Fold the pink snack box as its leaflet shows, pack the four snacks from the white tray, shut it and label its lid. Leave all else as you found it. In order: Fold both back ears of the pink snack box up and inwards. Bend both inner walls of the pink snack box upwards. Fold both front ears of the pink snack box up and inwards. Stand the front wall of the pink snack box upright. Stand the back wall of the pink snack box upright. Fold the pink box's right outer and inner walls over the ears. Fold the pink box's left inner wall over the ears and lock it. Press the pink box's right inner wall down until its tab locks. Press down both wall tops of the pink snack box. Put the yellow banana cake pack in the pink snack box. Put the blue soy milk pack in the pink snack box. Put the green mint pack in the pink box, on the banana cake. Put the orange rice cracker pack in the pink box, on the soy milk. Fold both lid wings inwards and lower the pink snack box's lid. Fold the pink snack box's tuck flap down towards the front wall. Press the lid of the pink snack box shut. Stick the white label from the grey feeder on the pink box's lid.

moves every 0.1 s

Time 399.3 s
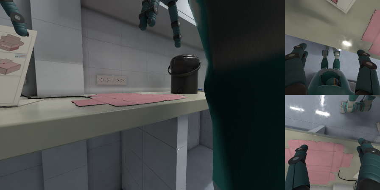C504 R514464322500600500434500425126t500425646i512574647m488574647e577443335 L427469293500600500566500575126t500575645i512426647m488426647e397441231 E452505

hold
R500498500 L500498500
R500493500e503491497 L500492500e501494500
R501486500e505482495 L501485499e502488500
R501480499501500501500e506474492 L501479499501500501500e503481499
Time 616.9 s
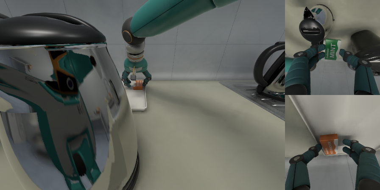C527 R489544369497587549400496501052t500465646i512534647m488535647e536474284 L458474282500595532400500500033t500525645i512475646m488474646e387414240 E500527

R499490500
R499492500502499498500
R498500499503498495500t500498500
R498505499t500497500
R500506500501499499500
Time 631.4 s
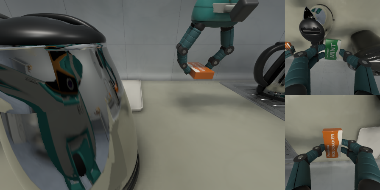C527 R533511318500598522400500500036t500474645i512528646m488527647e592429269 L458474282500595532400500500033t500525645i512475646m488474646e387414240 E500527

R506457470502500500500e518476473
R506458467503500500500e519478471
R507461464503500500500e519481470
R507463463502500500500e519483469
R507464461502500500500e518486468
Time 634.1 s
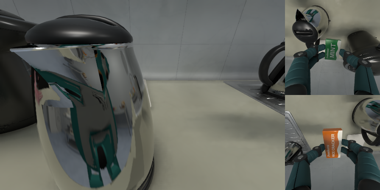C527 R541476282500595532400500500036t500474645i512528646m488527647e610413237 L458474282500595532400500500033t500525645i512475646m488474646e386414240 E500527

B493527500
B493529500
L499500499 B492532501
B492534501
B491536501
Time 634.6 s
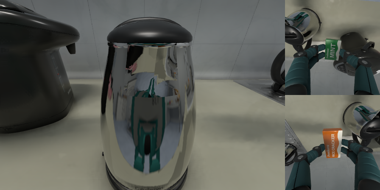C527 R541476282500595532400500500036t500474645i512528646m488527647e611413237 L458474282500595532400500500033t500525645i512475646m488474646e387414240 E500527

B491537501
B491537500
B491537500
B490537501
B491537501
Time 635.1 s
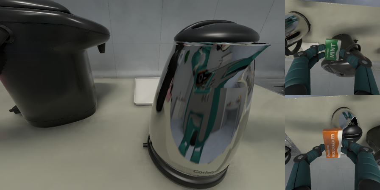C527 R541476282500595532400500500036t500474645i512528646m488527647e611413237 L458474282500595532400500500033t500525645i512475646m488474646e387414240 E500527

B491536501
B491535500
B492533500
B493530501
B493527501
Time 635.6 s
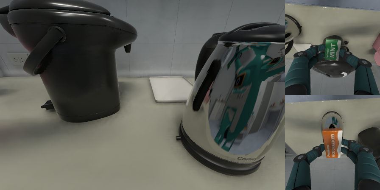C527 R541475282500595532400500500036t500474645i512528646m488527647e612413237 L458474282500595532400500500033t500525645i512475646m488474646e387414240 E500527

B494525500
B495522500
B495518501
B496514501
B498510500
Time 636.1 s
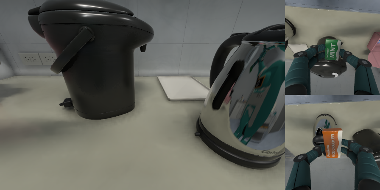C527 R541476282500595532400500500036t500474645i512528646m488527647e612413237 L458474282500595532400501500033t500525645i512475646m488474646e387414240 E500527

B499506500
hold
B500502500
B500504500
B500506501
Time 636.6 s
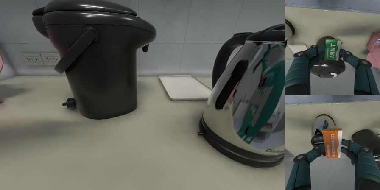C527 R541476282500595532400500500036t500474645i512528646m488527647e611413237 L458474282500595532400500500033t500525645i512475646m488474646e387414240 E500527

B500509502
B500511502
B500514502
B501516503
B501518504
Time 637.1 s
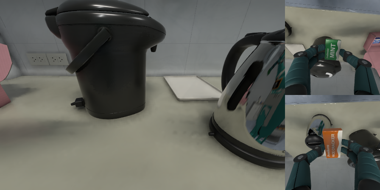C527 R541476282500595532400500500036t500474645i512528646m488527647e611413237 L458474282500595532400500500033t500525645i512475646m488474646e387414240 E500527

B501521504
Rm500486496 B500523504
B500525505
B501526505
B501528505
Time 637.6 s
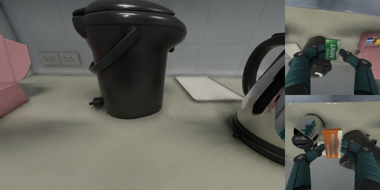C527 R541476282500595532400500500036t500474645i512528646m488527647e611413238 L458474282500595532400500500033t500525645i512475646m488474646e387414241 E500527

B501530506
B501532506
B501533506
B501534507
B501536507
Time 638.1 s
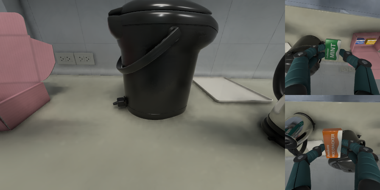C527 R541476282500595532400500500036t500474645i512528646m488527647e609413238 L458474282500595532400500500033t500525645i512475646m488474646e385414240 E500527

B501537507
B501537507
B501538507
B501539507
B501540508
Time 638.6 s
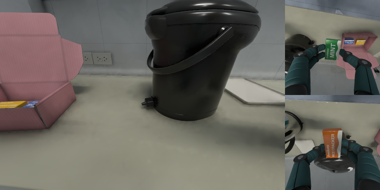C527 R541476282500595532400500500036t500474645i512528646m488527647e611413237 L458474282500595532400500500033t500525645i512475646m488474646e387414240 E500527

B501540508
B501540507
B501539507
B501539508
B502539508
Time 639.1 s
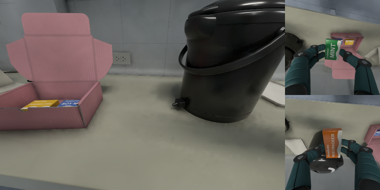C527 R541476282500595532400500500036t500474645i512528646m488527647e611413237 L458474282500595532400500500033t500525645i512475646m488474646e387414240 E500527

B502538507
B501537507
B501536507
B501536507
B501535506
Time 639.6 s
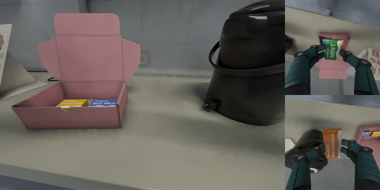C527 R541476282500595532400500500036t500474645i512528646m488527647e611413237 L458474282500595532400500500033t500525645i512475646m488474646e387414240 E500527

B501533506
B501531506
B501530506
B501528505
B500526505
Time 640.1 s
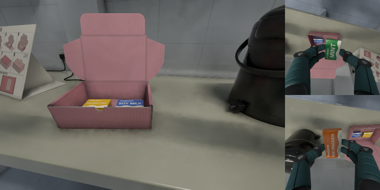C527 R541476282500595532400500500036t500474645i512528646m488527647e611413237 L458474282500595532400500500033t500525645i512475646m488474646e387414240 E500527

B500524505
B501522504
B501520504
B501518504
B500516503
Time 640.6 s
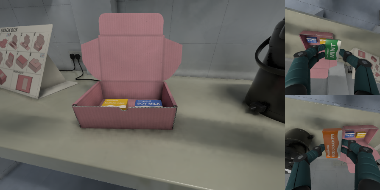C527 R541476282500595532400500500036t500474645i512528646m488527647e611413237 L458474282500595532400500500033t500525645i512475646m488474646e387414240 E500527

B500514502
B500511502
B501508502
B501506501
hold
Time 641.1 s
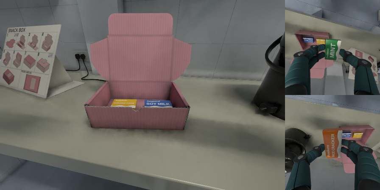C527 R541476282500595532400500500036t500474645i512528646m488527647e611413237 L458474282500595532400500500033t500525645i512475646m488474646e387414240 E500527

hold
hold
hold
hold
hold
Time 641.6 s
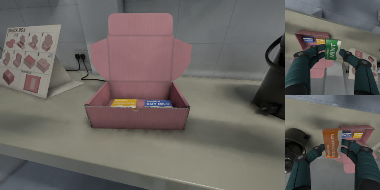C527 R541476282500595532400500500036t500474645i512528646m488527647e611413237 L458474282500595532400500500033t500525645i512475646m488474646e387414240 E500527

R491505511500488499500 L505507513499512502500
R483515524499475498500 L512518527497525504500
R480523532498471497500 L515526534495529504500
R480525533498471497500 L514527535494529504500
R480524530498471498500e484511529 L514527533495529505500e518513530
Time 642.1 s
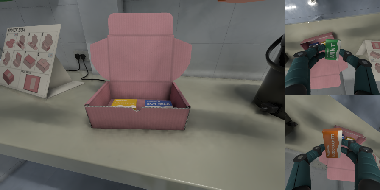C527 R533483292493596528406503465036t500474645i512528646m488527647e606417249 L463482293505596526406496534033t500525645i512475646m488474646e392419253 E500527

R481525528498471498500e483512528 L515528531496529505500e520513530
R481526528499471497500 L515529530495529504500e521517530
R481528529498471497500 L515531531495529504500
R480527528498471498500 L516529530496529504500
R481530526498471498500 L517531528495529505500
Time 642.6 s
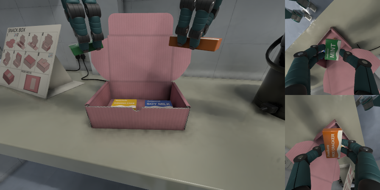C527 R521499309484598515443503418036t500474645i512528646m488527647e595427266 L473500312506599511443494582033t500525645i512475646m488474646e404430269 E500527

R481530525498471497500 L518532527495529505500
R481531525498471497500 L518533526495529504500e533526524
R481533524498471498500 L518534524496529504500e535526521
R483533520499472498500 L517534521496527504500e535527518
R490536511500483498500 L511536512498517503500
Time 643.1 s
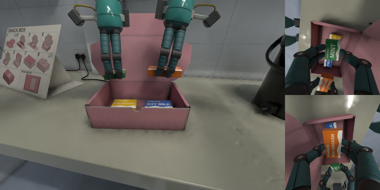C527 R510516322485599501495500400036t500474645i512528646m488527647e581443280 L482518326500600499494501600033t500525645i512475646m488474646e423445283 E500527

R497537504e492518508 L504537504500506501500
R500537500501499500500e497516505 L500537500
R500535499e498517504 L500535499
R501521500 L500520500
L500507500
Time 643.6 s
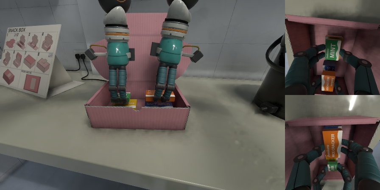C527 R509534323486599500500500400036t500474645i512528646m488527647e578452283 L483536327499600499499501600033t500525645i512475646m488474646e426455285 E500527

R500500500
hold
hold
hold
R500500499 L500500499
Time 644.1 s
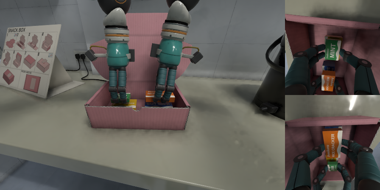C527 R509534323485599500500500400036t500474645i512528646m488527647e578453283 L483536327499600499499501600033t500525645i512475646m488474646e426455285 E500527

R500500498 L500500497
R500500498
hold
hold
R500503500 L501504500
R500507500 L501508500
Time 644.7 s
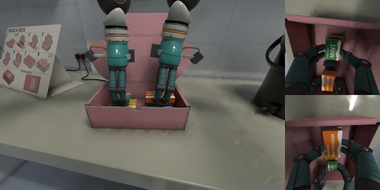C527 R509535323485599501500501400036t500474645i512528646m488527647e578453283 L483537326499600499499501600033t500525645i512475646m488474646e426455286 E500527

R500509500 L500509500
R501508501t500510497i500494499m500490497 L500508500t500492498i500506499m500508498
R501505500t500503499i500498500m500496499 L500505500t500497499i500502499m500503499
Rt500499500i500501500m500501500 Lt500501500i500499500m500499500
Rt500498500i500502500m500502500 L500502500t500502500i500498500m500498500
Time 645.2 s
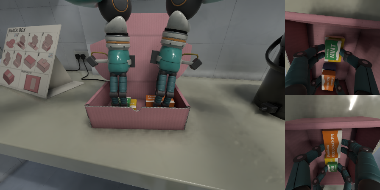C527 R510538323485599501500500400038t500473645i512528647m488528647e578455284 L484540326499600499499501600034t500526645i512475646m488474646e426457286 E500527

Rt500497500i500503500m500503500 Lt500503500i500497500m500497500
Rt500496500i500504500m500504500 Lt500505500i500496500m500496500
Rt500492500i500506500m500506500 Lt500508501i500494500m500495500
Rt500494500i500504500 Lt500509501
Rm500503500 Lt500509501
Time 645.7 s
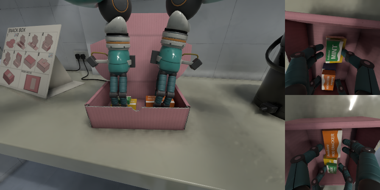C527 R510538323485599501500500400050t500467645i512534647m488533647e578455284 L484540326499600499499501600044t500530644i512469646m488469646e426457286 E500527

Lt500507501
Lt500505501
Lt500500501
Lt500497500
Lt500496500
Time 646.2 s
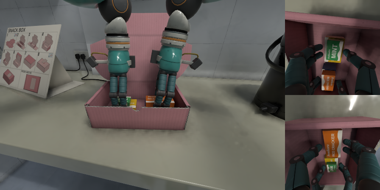C527 R510538323485599501500501400053t500464645i512535647m488535647e578455284 L484540326499600499499501600052t500536646i512467646m488467646e426458286 E500527

hold
hold
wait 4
R500483499 L500483500
R499465499e503480495 L500465500e497479496
R499457499e502475494 L500457499e497474495
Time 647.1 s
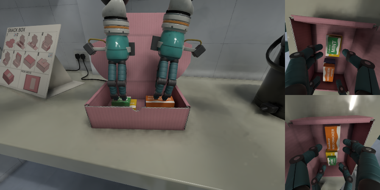C527 R509528322485599501500501400053t500464645i512535647m488535647e579451283 L484530326499600500499500600050t500535646i512467646m488467646e425453285 E500527

R502460499i500499500m500499500e503479494 L497460499t500499499e495478494
R513461503502501498500e510479491 L485460502502500500500t500499500e485478492
R524458507505501497500t500501500e516475487 L475457505505501500500e475474487
R528459509505501496500t500504500i500497500m500497500e517477486 L470458507506501500500i500501500m500501500e473477485
R529460512505500496500t500502500i500498500m500498500e514480487 L470459511506501500500i500500501m500500501e476480485
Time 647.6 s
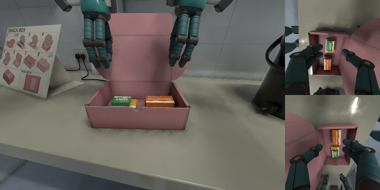C527 R520506326490599508499508400050t500466645i512533647m488533647e585438277 L473507328500600507500493600049t500534646i512467646m488467646e416440280 E500527

R528461519506500496500t500504499i500497499m500497499e509483489 L471460518506501500500t500496499i500503500m500503500e482483487
R526465525506501496500t500501500i500499500m500499500e503487493 L473463524506500500500t500499500i500500501m500501500e489488490
R522472534506501496500e494493499 L477470533506500500500i500501500e498494496
R518480542506501495500e486499505 L482478542507501500500e508500503
R513494547506501495500i500499500m500499500e478507512 L488492548507501500500e518508510
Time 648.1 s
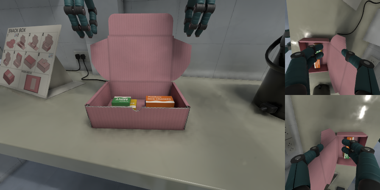C527 R531491341496598518498518402047t500468645i512532647m488532647e584433275 L461491344500598518501482598047t500532646i512468647m488469647e412435276 E500527

R508502546506501496500e474511514 L494502548506501500500e523513513
R504503529504500497500 L498503530
R501501510 L499502509502500501500
L500498500
L500499499501500500500
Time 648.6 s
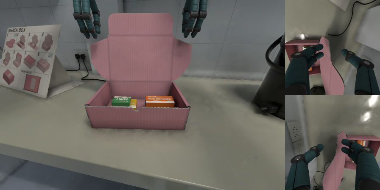C527 R534491354501597523499523403046t500468645i512531647m488531647e577436279 L459491357500597523502477597047t500532646i512468647m488469647e419439280 E500527

R500503500t500504500i500496500m500496500 L501503500t500496500i500504500m500504500
R499511499t500503500i500498500m500498500 L501511499500501500500t500497500i500502500m500502500
R497518497499499500500t500506499i500495499m500495499 L501518496499502500500t500493499i500505499m500505499
R497522495t500505500i500495500m500495500 L502521494t500495500i500505500m500505500
R497520496499499500500 L502519494499501501500t500495500i500505500
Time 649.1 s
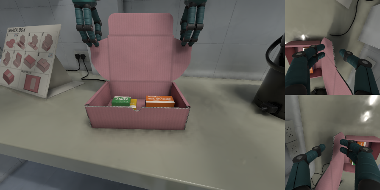C527 R532499352501597522500522403035t500474645i512526646m488526646e578438280 L460499355500597522504478597035t500526645i512474646m488474646e417441280 E500527

R499512498t500504501i500496501m500496501 L501512496i500504500m500504500
R499505499t500503500i500498500m500498500 Lt500498500i500502500m500501500
Rt500508498i500494499m500494499 Lt500493498i500505499m500505499
Rt500503499i500498499m500498499 Lt500498500i500501500m500501500
Rt500505499i500495499m500495499 Lt500495499i500504499m500504499
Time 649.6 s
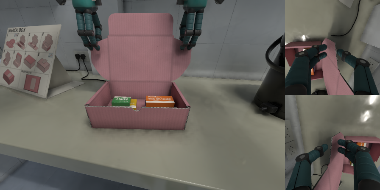C527 R532501352500598522500522402024t500480644i512521646m488521646e578440280 L460501354500598522504478597026t500521645i512478646m488478646e416442280 E500527

Rt500502501i500496500m500496500 Lt500497501i500504501m500504501
Ri500497501m500497501
Rt500503501i500497501m500497501 Lt500497501i500504501m500503501
Rt500504501i500496501m500496501 Lt500496500i500505500m500505500
Rt500504500i500495500m500495500 Lt500495500i500506500m500506500
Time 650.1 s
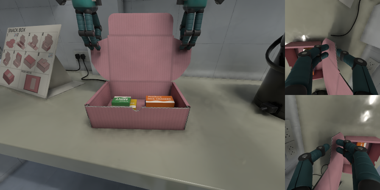C527 R532501352500598522500522402014t500484646i512516647m488516647e578440280 L460501354500598522504478597015t500516645i512484647m488483647e417442280 E500527

Rt500505500i500495500m500495500 Lt500495500i500506500
Rt500505500i500494500m500494500 Lt500495500i500506500m500505500
Rt500505500i500494500m500494500 Lt500499500i500506500m500506500
Rt500505500i500494500m500500499 Lt500501500i500506500m500506500
Rt500505500i500496499m500501499 Li500506500m500506500
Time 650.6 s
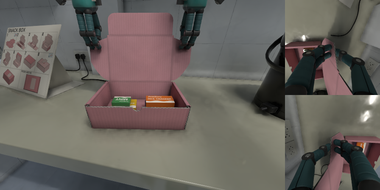C527 R532501352500598522500522402004t500490646i512510648m488512647e578440280 L460501354500598522504478597005t500513646i512491647m488491647e417442280 E500527

Rt500504498i500496498m500495498 Lt500499499i500502499
Rt500508495i500492496m500491497 Lt500493497i500504498m500503498
Rt500512493i500488494m500488496 Lt500488495i500506496m500506496
Ri500489495 Lt500485494i500509496m500508496
Rm500491497 Lt500487495i500509496m500508496
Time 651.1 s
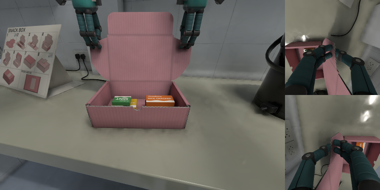C527 R532501352500598522500522402000t500491645i512509646m488509646e578440280 L460501354500598522504478598000t500510645i512493646m488493646e417442280 E500527

hold
Lt500489495
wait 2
R500499496500511502500 L501499496500489497500
R499498492501522505500e504491495 L501498492500478495500e495493496
R498497490501526506500 L502497489500474494500e494491495
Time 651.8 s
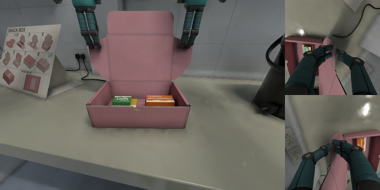C527 R532500350500598522479522405000t500491645i512507646m488510647e579438279 L460501352500598522482479596000t500510645i512494646m488492646e416441279 E500527

R497497490500526506500i500492497m500490496 L502497489500474494500e494492495
R496498490499525506500 L504498490500474494500e496494496
R494498490499525506500i500495498m500488495 L505498490499474495500i500506498m500510496e498493497
R493498490499526506500 L506498490499474495500e499494498
R492498490499526506500 L507498490499474494500i500504498m500511495e499495498
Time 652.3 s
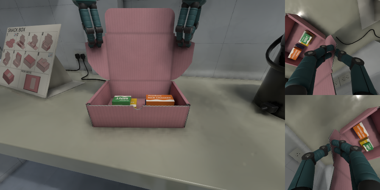C527 R531499344501598520434516426000t500491645i512505645m488510647e581434277 L461499346499598520437484576000t500511645i512496645m488492646e413437278 E500527

R491497490500526506500 L508497490499474494500e500494497
R490499490499526506500 L509499490499474495500e502494498
R490500491499526506500t500512494i500497499 L509500490499475495500e502495498
R491500492499525505500 L509500491499475495500e502495498
R490499493500525505500 L509499493500474495500e503494498
